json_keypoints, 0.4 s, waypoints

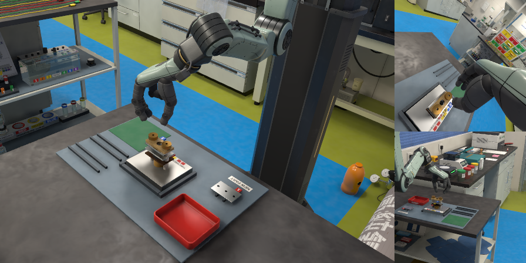R 573 -21 159, 0 -1 -100, 32 -95 0, 32, tips 19 30 149, 31 82 150, 8 82 150, -13 48 80. Base. Camera 1066 585 641, -61 -57 -56, -71 70 8
{"arm": {"points": [573.4, -20.0, 278.9, 564.5, 4.1, 158.8, 581.2, -45.4, 159.0], "thumb": [19.4, 30.3, 148.6], "index": [30.7, 81.7, 150.1], "middle": [7.9, 81.7, 149.8], "ring": [-13.2, 48.4, 79.8]}, "base": [0.0, 0.0, 0.000]}

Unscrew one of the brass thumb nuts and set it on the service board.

{"arm": {"points": [578.7, -12.5, 266.9, 570.0, 12.8, 147.0, 586.8, -37.1, 146.8], "thumb": [19.6, 29.8, 148.9], "index": [31.2, 81.6, 150.2], "middle": [7.9, 81.9, 149.9], "ring": [-13.5, 48.5, 80.2]}, "base": [-0.4, 0.0, 0.000]}
